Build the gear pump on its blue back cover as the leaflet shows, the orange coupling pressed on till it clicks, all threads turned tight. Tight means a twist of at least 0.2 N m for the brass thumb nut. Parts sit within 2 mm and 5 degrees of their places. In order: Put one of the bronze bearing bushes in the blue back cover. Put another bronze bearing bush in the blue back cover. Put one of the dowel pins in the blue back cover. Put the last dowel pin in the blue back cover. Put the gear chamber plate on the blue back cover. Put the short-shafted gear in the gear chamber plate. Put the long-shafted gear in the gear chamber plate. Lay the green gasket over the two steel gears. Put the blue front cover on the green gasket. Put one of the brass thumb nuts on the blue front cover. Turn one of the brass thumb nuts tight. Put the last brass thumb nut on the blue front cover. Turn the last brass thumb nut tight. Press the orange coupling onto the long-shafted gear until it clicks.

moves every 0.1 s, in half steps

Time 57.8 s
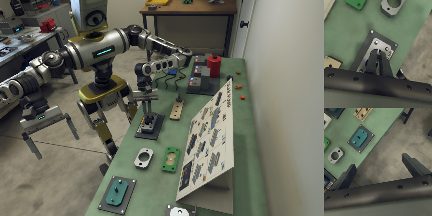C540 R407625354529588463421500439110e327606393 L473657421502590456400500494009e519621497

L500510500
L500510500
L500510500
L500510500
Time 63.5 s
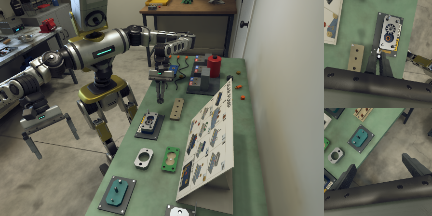C540 R407625355529588463421500439110e327606393 L487646443489590458403500526009e527612524

L433498429
L453518451
L472534472
L489546490
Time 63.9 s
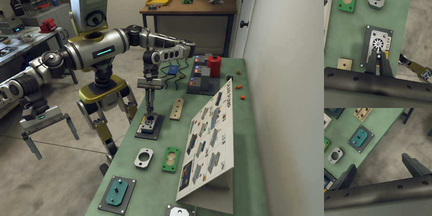C540 R407625354529588463421500439110e327606393 L474648430489590458403500526009e524615508

L497546497
L500530500
hold
hold
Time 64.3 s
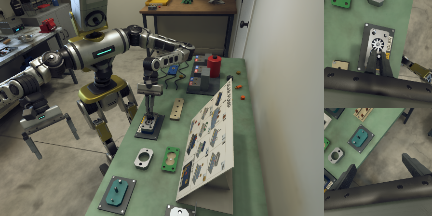C540 R407625354529588463421500439110e327606393 L474655429489590458403500526009e524619508

hold
L502500501
L501504503
L501506503
L500508500
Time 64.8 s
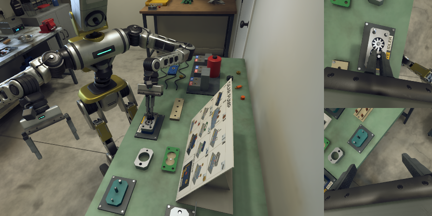C540 R407625354529588463421500439110e327606393 L474656429489590458403500526009e524619509

L500510500
L500510500
L500510500
L500510500
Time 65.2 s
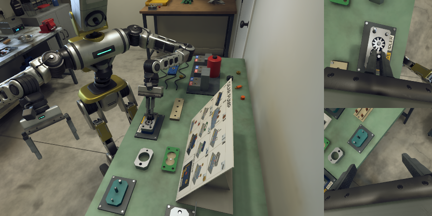C540 R407625354529588463421500439110e327606393 L474658429489590458403500526009e524620509

L500510500
L500508500
L500508500
L500510500
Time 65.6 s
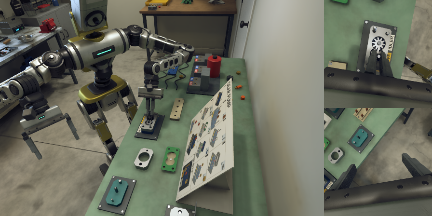C540 R407625354529588463421500439110e327606393 L474660429489590458403500526009e523621510

L500510500
L500510500
L500510500
L500510500
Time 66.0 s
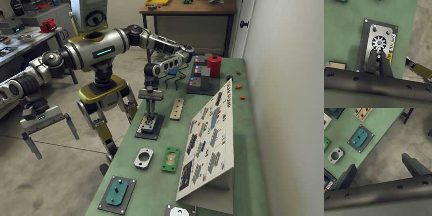C540 R407625354529588463421500439110e327606393 L474662429489590458403500526009e523622510

L500506500
L500502500
hold
hold
L500500500500502500510
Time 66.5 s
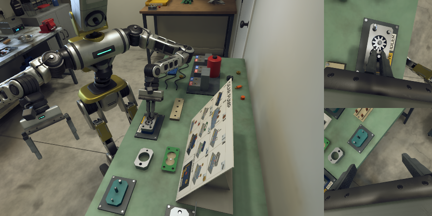C540 R407625354529588463421500439110e327606393 L474663429489590458403500526011e523623510

L500500500500502500507
hold
hold
L500486500
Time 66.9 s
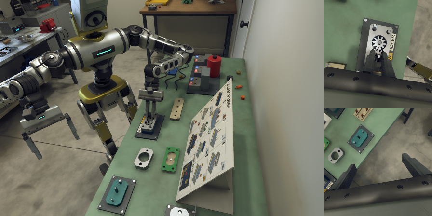C540 R407625354529588463421500439110e327606393 L474663429488590458404500527016e523623510

L500462500e506476494
L503448491
L511452472498498499500
L523466442496498501520
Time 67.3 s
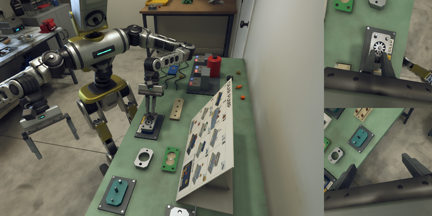C540 R407625355529588463421500439110e327606393 L475654427489590457404500526016e524618507

L537484409493498502500
L546500387493498502528
L549508377491498503500
L552514376489498503511
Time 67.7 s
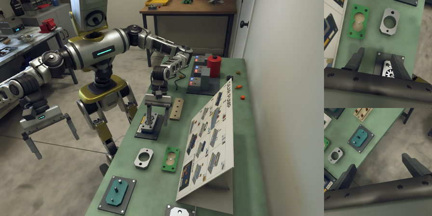C540 R407625354529588463421500439110e327606393 L485653402487587452403499525074e520617496

L551520378489498501500
L547528383491498501500
L544536392491498501500
L535544419
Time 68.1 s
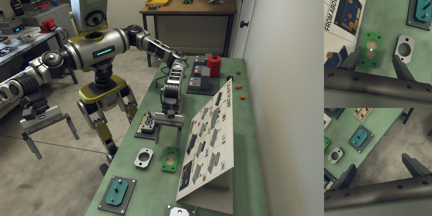C540 R407625354529588463421500439110e327606393 L494658380486584448403499524074e510618481

L519548456496498499500
L508538482496498499500
L503522497
hold
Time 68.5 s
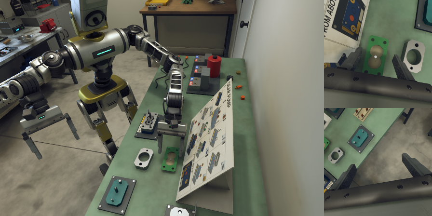C540 R407625354529588463421500439110e327606393 L497666375487583446403500523074e505621476

L500500500
hold
L501508498
L501522498
L501534498
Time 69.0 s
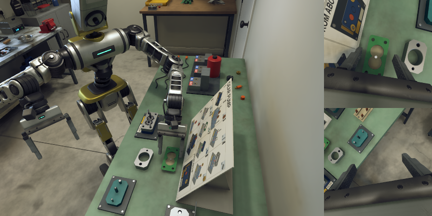C540 R407625355529588463421500439110e327606393 L497667374487583446403500523074e505622476

L501534498
L501524498
L500510500
hold
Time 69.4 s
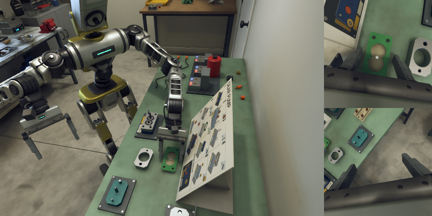C540 R407625354529588463421500439110e327606393 L497673374487583446403500523074e503624476

hold
hold
L500500500500500500479
hold
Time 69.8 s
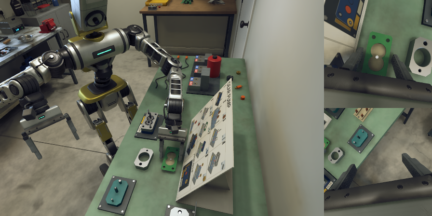C540 R407625354529588463421500439110e327606393 L497673374487583446403500523057e503624476

hold
hold
L500490500
L498470499500502500494
L491446501500508500500
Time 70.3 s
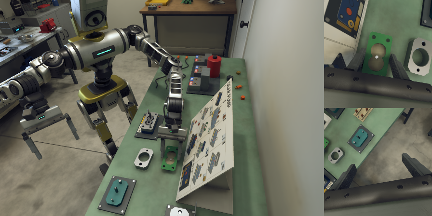C540 R407625354529588463421500439110e327606393 L497672374487583446403500523058e504623476

L477426505500516500500
L468420508500520500500
L463418511500522500500
L468430508500520500500
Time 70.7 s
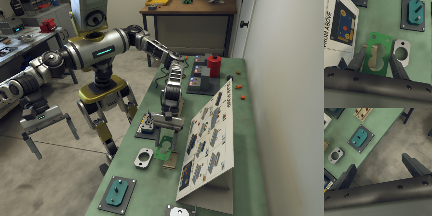C540 R407625354529588463421500439110e327606393 L491654376480583448407501536058e507616476

L475446506500514500500
L482468503502508501500
L493486502
hold
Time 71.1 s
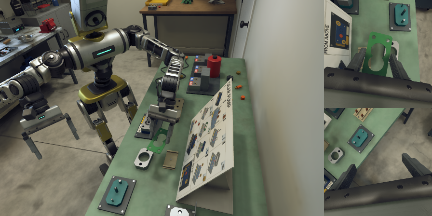C540 R407625354529588463421500439110e327606393 L487646376477583450410500543058e507612475

hold
hold
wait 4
B497500502
B487500508
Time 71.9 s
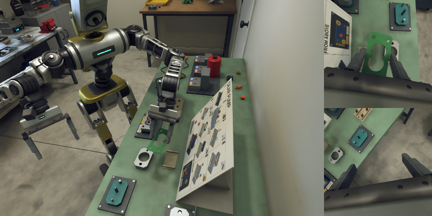C540 R407626355529588463421500439110e327606393 L487647377477583450409500542058e507612475

L500500500 B472500517
B458499526
R499496504 L499496504498500499500 B447498532
B441498535
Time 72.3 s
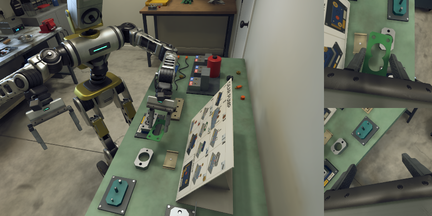C540 R406625367531588465425500433110e324606399 L485647394480583448407500536058e497612494

B438498537
R499500502 B440498536
B446498533
B456499527
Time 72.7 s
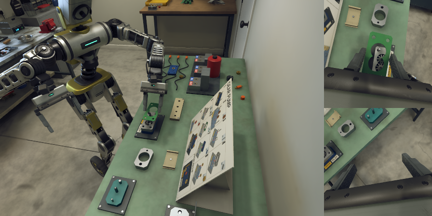C540 R402625386535588468433500426110e317606410 L478646422486583446403501526058e480613522

B469500520
B483500511
R501502496 L501502496
hold
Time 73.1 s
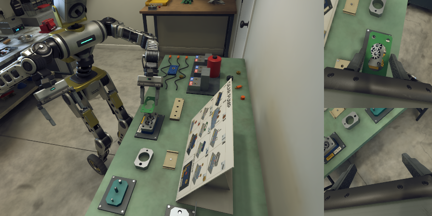C540 R401625393536588470436500423110e315606413 L475646432488583445402500522058e472612532

hold
L499500502
hold
hold
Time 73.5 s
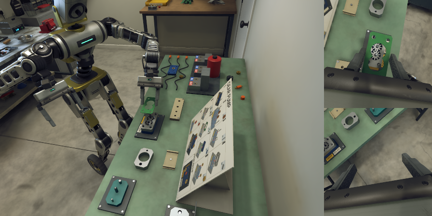C540 R401625392536588470436500423110e315606413 L475647431488583446403500522058e473612531

hold
L496514482
L491528465
L489538465500502500500
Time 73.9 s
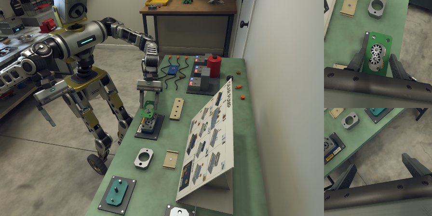C540 R401626392536588470436500423110e315606413 L473650426487583446403500523058e470613528

L494536479
L499524491
hold
hold
hold
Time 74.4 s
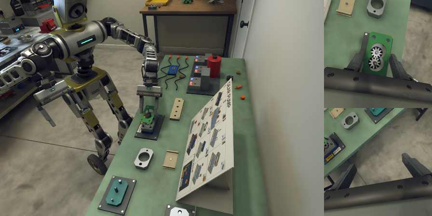C540 R401625393536588470436500423110e315606413 L473655425487583446403500523058e468615525

hold
hold
L500498500
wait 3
L500502500
L502506501
L502510501
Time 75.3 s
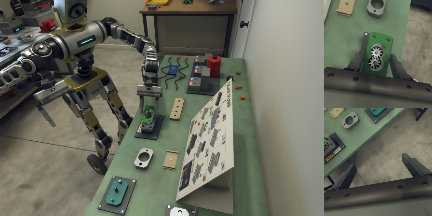C540 R401625393536588470436500423110e315606413 L473655425487583446403500523058e468615525

L500510500
L500510500
L500510500
L500510500
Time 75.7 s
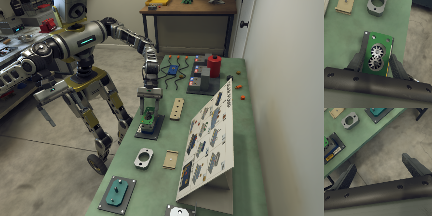C540 R401625393536588470436500423110e315606413 L473657425487583446403500523058e468616525

L500510500
L500510500
L500510500
L500512500
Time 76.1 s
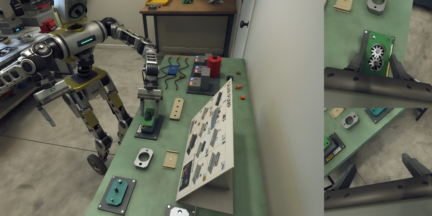C540 R401625392536588470436500423110e315606413 L473660425487583446403500523058e467617525

L500512500
L500510500
L500510500
L500510500
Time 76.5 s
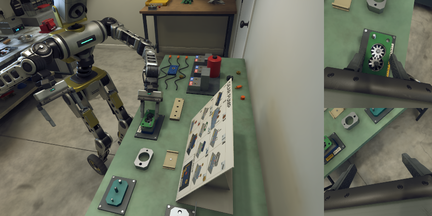C540 R401625393536588470436500423110e315606413 L473662425487583446403500523058e467618525

L500510500
L500510500
L500510500
L500508500
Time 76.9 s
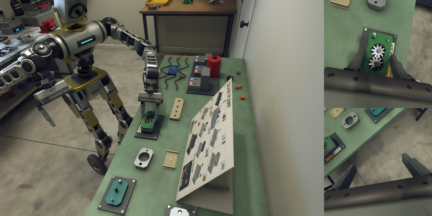C540 R401625393536588470436500423110e315606413 L473664425487583446403500523058e466619525

hold
L500502500
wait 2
L500500500500500500510
L500500500500500500506
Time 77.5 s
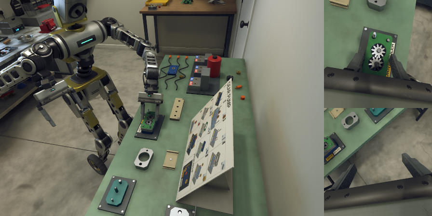C540 R401625393536588470436500423110e315606413 L473664425487583446403500523058e466619525

hold
hold
L500486500
L500460500
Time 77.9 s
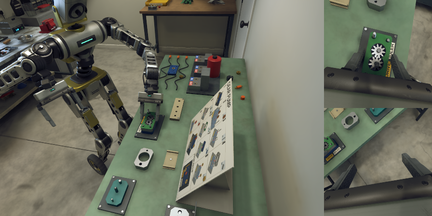C540 R401625393536588470436500423110e315606413 L473664425487583446403500523064e466619525

L502444507
L505448523
L513464551
L523478583
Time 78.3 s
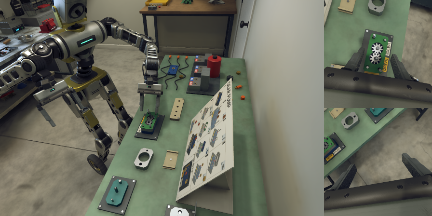C540 R401626392536588470436500423110e315606413 L474653430488583446403501523064e472615531

L528492611500500500503
L530498624
L531502628502502501506
L531506628
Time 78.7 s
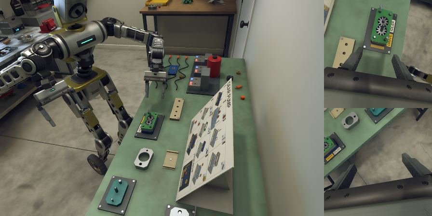C540 R401625393536588470436500423110e315606413 L481652455488583446403501523071e481618555

L531508628501500503504
L533508629
L534508627500500500505
L532510626
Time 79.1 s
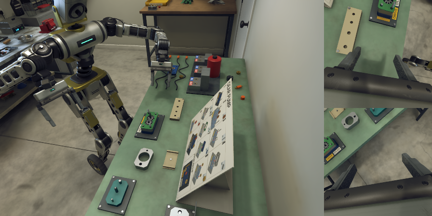C540 R401625393536588470436500423110e315606413 L488653482488583446403501523080e482618582

L531512628499502502504
L531512628
L532514626
L532512625
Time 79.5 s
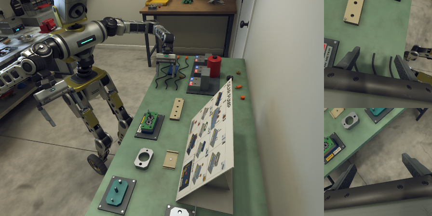C540 R401625393536588470436500423110e315606413 L494656509487583445403500523084e474614606

L532514626
L532516626
L534518625
L532520625
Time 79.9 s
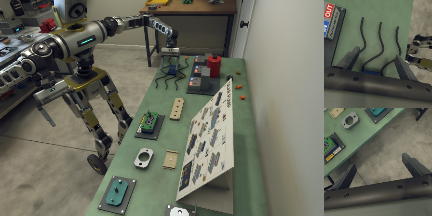C540 R401625393536588470436500423110e315606413 L500659532487583445403500523084e464605622

L528524617
L525530601
L518538571
L509544537
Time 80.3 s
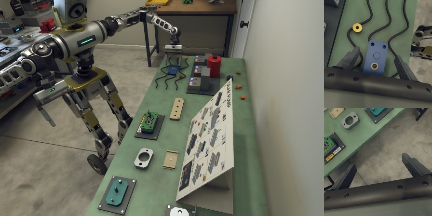C540 R401625393536588470436500423110e315606413 L506665557487583445403500523084e458599628

L503546511
L500546500
L500536500
L500518500
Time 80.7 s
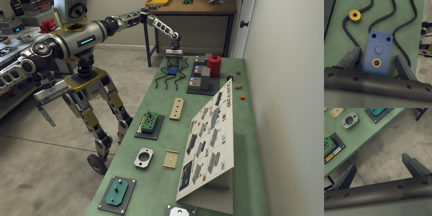C540 R401625393536588470436500423110e315606413 L507674558487583445403500524084e459601627

hold
hold
L500500500500500500465
hold
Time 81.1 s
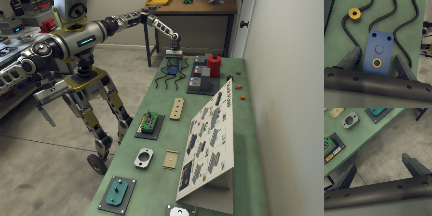C540 R401625393536588470436500423110e315606413 L507675558487583446403500524069e459602627

hold
hold
L500494500
L501472498
L498446493
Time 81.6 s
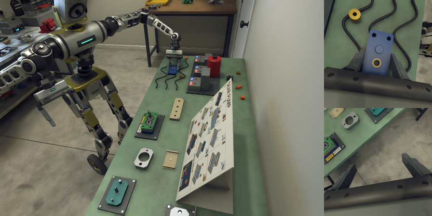C540 R401625393536588470436500423110e315606413 L507673558486583446403500524058e459601627

L494422475
L487412449
L482420422
L474438401
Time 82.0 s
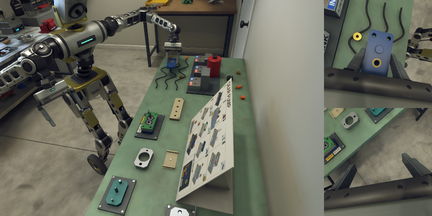C540 R401625393536588470436500423110e315606413 L505658551487583446403500523058e459600627

L470456387
L470466380e547540448
L471476379e551540435
L471480379e553534423
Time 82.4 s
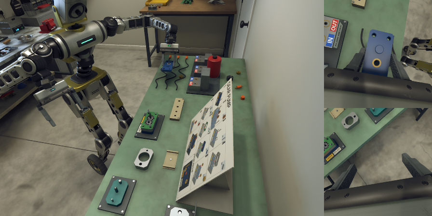C540 R401625393536588470436500423110e315606413 L498649524487583446403500524058e469608616

L468486380e549534415
L468488380
L468492380
L471492379
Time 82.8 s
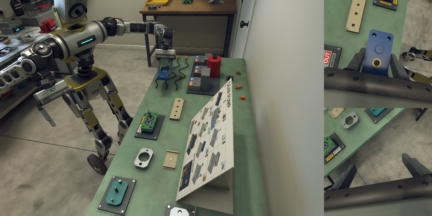C540 R401625393536588470436500423110e315606413 L491647498487583446403500524058e479615596

L471494379
L468496380
L468496380
L470498380
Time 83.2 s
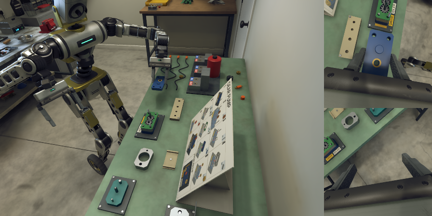C540 R401625393536588470436500423110e315606413 L485646472487583446403500524058e483617571

L470500380
L470502380
L471504379
L470508380
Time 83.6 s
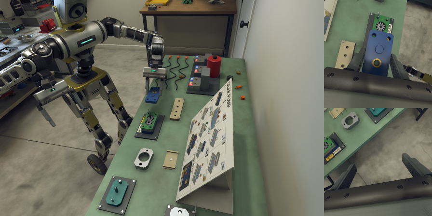C540 R401625392536588470436500423110e315606413 L479646450487583446403500524058e479616546

L473514390
L478520406
L487528437
L494532466
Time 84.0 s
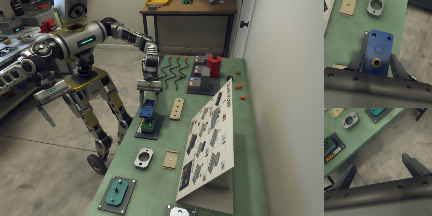C540 R401626392536588470436500423110e315606413 L473651427487583446403500524058e469614527

L501522490
hold
hold
hold
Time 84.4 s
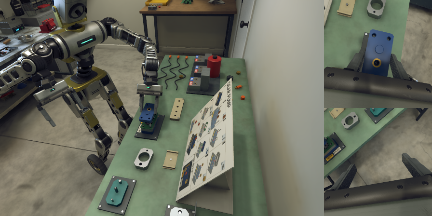C540 R401625392536588470436500423110e315606413 L473653425487583446403500523058e468615526

L500500500
L500504500
L502506501500502500500
L501508503
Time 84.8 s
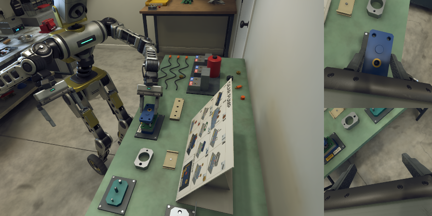C540 R401626392536588470436500423110e315606413 L473655425487583446403500524058e468615526

L499508502
L500510500
L502510501
L500510500
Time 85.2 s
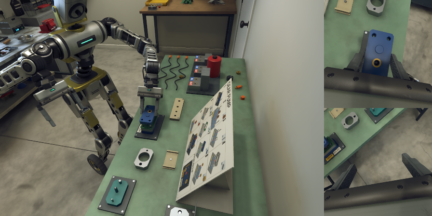C540 R401626392536588470436500423110e315606413 L473657425486583446403500524058e468617526

L500508500
L500508500
L500510500
L500512500
